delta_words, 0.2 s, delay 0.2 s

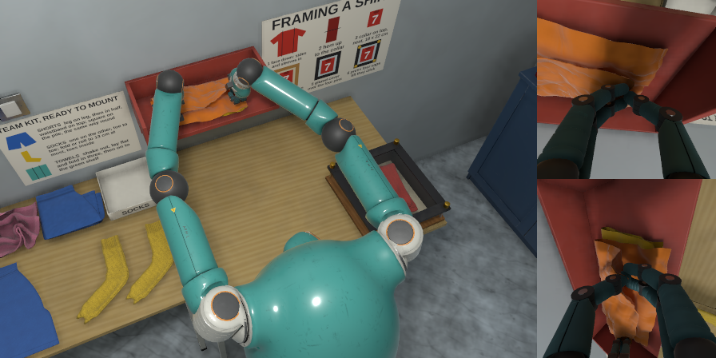R -101 1095 1143, -25 81 52, 34 58 -74, 0, tips 0 -2 142, 12 4 144, -12 5 144. L -302 1098 1079, -21 85 48, -89 4 -46, 0, tips 0 5 144, 12 -5 145, -12 -5 145. Base. Camera 1491, 1 81 59, 100 -1 0

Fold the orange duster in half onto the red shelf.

R right 6 down 12 near 13 tipnear 5 tipright 3t500515491i500487493m500486493 L right 5 down 11 near 13 tipnear 6 tipright 3t500492496i500505497m500506498 B500500500
